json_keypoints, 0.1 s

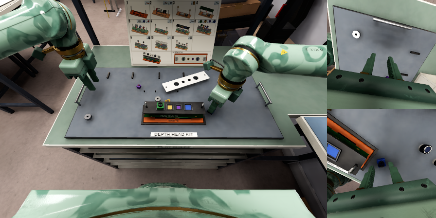R 433 -193 56, 0 0 -100, 76 -65 0, 38. L 499 260 109, 0 1 -100, 100 -1 0, 33. Base. Head 0 58. Camera 171 0 454, 53 0 -85, 0 -100 0
{"right": {"points": [432.9, -192.4, 175.8, 410.7, -174.0, 55.8, 454.9, -211.9, 55.9]}, "left": {"points": [499.2, 258.6, 228.8, 525.5, 260.0, 108.7, 472.7, 260.5, 108.8]}, "base": [0.0, 0.0, 0.000], "head": [0.000, 1.013]}

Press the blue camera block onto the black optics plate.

{"right": {"points": [432.9, -192.4, 175.8, 410.7, -174.0, 55.7, 454.9, -211.9, 55.8]}, "left": {"points": [499.0, 258.2, 228.3, 525.2, 259.6, 108.3, 472.4, 260.1, 108.4]}, "head": [-0.002, 1.010]}
